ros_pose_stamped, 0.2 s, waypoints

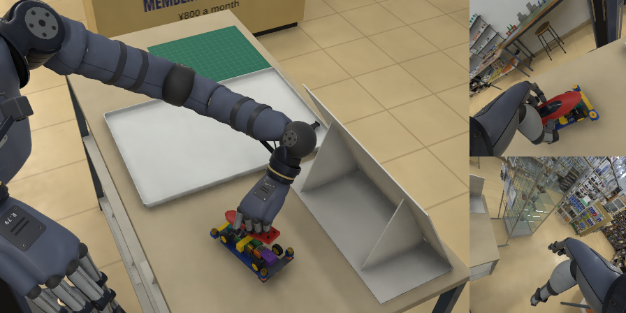R 473 -189 468, 0 0 -100, 100 0 0, 96, tips 15 -12 123, 21 106 124, 4 106 125, -13 107 122, -28 104 102. L 516 260 84, 0 0 -100, 32 95 -1, 25, tips 17 -19 107, 17 -73 108, 7 -45 63, -11 -43 56, -22 -42 51. Base. Camera 789 -417 1010, -30 65 -70, 91 42 0
right_pose: {position: {x: 0.4731, y: -0.1895, z: 0.4676}, orientation: {x: 0.708, y: 0.707, z: -0.001, w: 0.000}}
right_gripper: {position: 0.0960}
right_thumb: {thumb_x: 0.0149, thumb_y: -0.0121, thumb_z: 0.1231}
right_index: {index_x: 0.0211, index_y: 0.1057, index_z: 0.1242}
right_middle: {middle_x: 0.0039, middle_y: 0.1063, middle_z: 0.1253}
right_ring: {ring_x: -0.0125, ring_y: 0.1067, ring_z: 0.1216}
right_little: {little_x: -0.0281, little_y: 0.1044, little_z: 0.1022}
left_pose: {position: {x: 0.5159, y: 0.2603, z: 0.0837}, orientation: {x: -0.160, y: -0.987, z: 0.002, w: 0.001}}
left_gripper: {position: 0.0250}
left_thumb: {thumb_x: 0.0170, thumb_y: -0.0191, thumb_z: 0.1071}
left_index: {index_x: 0.0168, index_y: -0.0728, index_z: 0.1077}
left_middle: {middle_x: 0.0066, middle_y: -0.0453, middle_z: 0.0630}
left_ring: {ring_x: -0.0105, ring_y: -0.0425, ring_z: 0.0561}
left_little: {little_x: -0.0220, little_y: -0.0415, little_z: 0.0512}
base: {forward: 0.0000, left: 0.0000, turn_left: 0.000}

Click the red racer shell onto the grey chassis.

right_pose: {position: {x: 0.4724, y: -0.1893, z: 0.4678}, orientation: {x: 0.707, y: 0.707, z: -0.001, w: 0.000}}
right_thumb: {thumb_x: 0.0149, thumb_y: -0.0120, thumb_z: 0.1231}
left_pose: {position: {x: 0.5205, y: 0.2518, z: 0.0832}, orientation: {x: -0.193, y: -0.981, z: 0.000, w: -0.001}}
left_gripper: {position: 0.0094}
left_thumb: {thumb_x: 0.0172, thumb_y: -0.0251, thumb_z: 0.1051}
left_index: {index_x: 0.0176, index_y: -0.0667, index_z: 0.1062}
left_middle: {middle_x: 0.0066, middle_y: -0.0454, middle_z: 0.0630}
left_ring: {ring_x: -0.0107, ring_y: -0.0428, ring_z: 0.0558}
left_little: {little_x: -0.0214, little_y: -0.0416, little_z: 0.0518}
base: {forward: 0.0006, left: 0.0004, turn_left: 0.001}
